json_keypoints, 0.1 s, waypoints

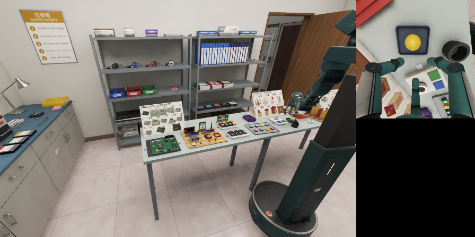R 526 -270 89, 0 1 -100, -67 74 1, 57, tips 0 -37 152, 32 18 153, -32 19 152. Base. Camera -782 1083 810, 88 -9 -46, -11 -99 -2
{"arm": {"points": [525.3, -271.8, 208.5, 551.5, -299.2, 88.3, 499.8, -241.5, 88.8], "thumb": [0.0, -37.1, 152.3], "index": [32.0, 18.5, 152.5], "middle": [-32.1, 18.6, 152.5]}, "base": [0.0, 0.0, 0.000]}

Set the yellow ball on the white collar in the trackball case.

{"arm": {"points": [517.0, -318.7, 190.2, 543.2, -346.4, 70.1, 491.5, -289.6, 70.3], "thumb": [0.0, -36.9, 152.3], "index": [31.9, 18.9, 152.5], "middle": [-32.1, 19.0, 152.4]}}
